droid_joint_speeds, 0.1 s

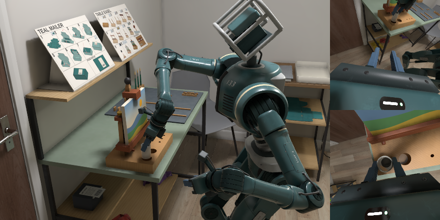R joints 105 6 -115 101 -104 76 118, 461 -3 108, 40 -16 -90, -36 -93 0, 40. L joints -26 40 50 120 -70 90 122, 312 357 167, 44 -76 -48, -87 -50 -1, 32. Torso joints 373. Base. Camera 441 1317 835, -5 -92 -39, -100 6 -3

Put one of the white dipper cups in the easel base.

[-0.05, -0.07, -0.05, -0.03, -0.07, 0.02, 0.05, 0.72, 0.00, 0.00, 0.00, -0.01, 0.00, 0.00, -0.01, 0.71, 0.000, 0.000, 0.000, 0.00]
